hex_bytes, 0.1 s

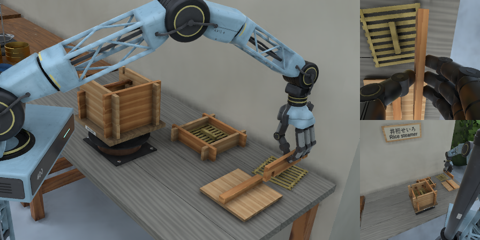R 420 711 1171, 7 99 -8, 66 -11 -74, 9, tips 0 -18 176, 30 14 178, 0 14 178, -30 14 178. Base. Camera 847, 3 46 89, 100 -6 0

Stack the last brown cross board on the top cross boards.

78370A6F8800800800FFF800800800800800800800800800800800800800800800
